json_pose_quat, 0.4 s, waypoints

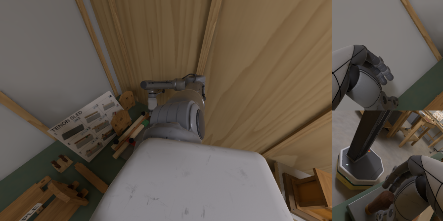R 242 -645 931, 1 0 -100, -17 99 0, 44, tips 14 21 134, 26 81 135, 7 81 136, -10 43 71. L 693 117 1202, 33 -23 -91, -75 52 -41, 32, tips 15 -27 134, 25 -75 135, 7 -74 135, -11 -75 131. Base. Head -81 46. Camera 68 -82 1590, 11 -69 -72, -99 -16 0
{"right": {"position": [0.242, -0.645, 0.931], "rotation": [0.004, -0.084, 0.996, 0.000], "gripper": 0.044, "thumb": [0.014, 0.021, 0.134], "index": [0.026, 0.081, 0.135], "middle": [0.007, 0.081, 0.136], "ring": [-0.010, 0.043, 0.071]}, "left": {"position": [0.693, 0.117, 1.202], "rotation": [0.097, -0.453, 0.867, -0.183], "gripper": 0.032, "thumb": [0.015, -0.027, 0.134], "index": [0.025, -0.075, 0.135], "middle": [0.007, -0.074, 0.135], "ring": [-0.011, -0.075, 0.131]}, "base": [0.000, 0.000, 0.000], "head": [-1.415, 0.800]}

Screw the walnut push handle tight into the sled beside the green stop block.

{"right": {"position": [0.242, -0.645, 0.932], "rotation": [-0.001, -0.132, 0.991, 0.001], "gripper": 0.024, "thumb": [0.016, 0.032, 0.134], "index": [0.026, 0.069, 0.135], "middle": [0.007, 0.069, 0.136]}, "left": {"position": [0.692, 0.117, 1.202]}, "head": [-1.413, 0.800]}
